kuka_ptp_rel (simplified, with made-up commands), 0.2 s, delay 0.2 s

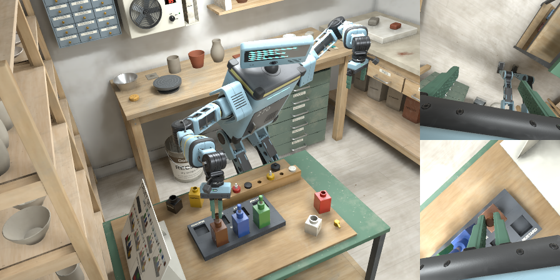R joints -30 101 65 74 79 -80 38, 506 -697 188, 28 -28 -92, -70 -71 1, 15. L joints 20 117 30 120 123 -92 40, 368 363 277, 0 0 -100, 0 -100 0, 110. Torso joints 389. Base. Camera 1330 -1248 1238, -67 46 -58, 62 78 -10

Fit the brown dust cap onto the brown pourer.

R: PTP_REL {A1 0.03, A2 -0.04, A3 0.01, A4 0.10, A5 -0.04, A6 -0.04, A7 0.05}
R: GRIP(0.0)
L: PTP_REL {A1 0.05, A2 -0.08, A3 -0.04, A4 0.03, A5 -0.03, A6 -0.04, A7 -0.01}
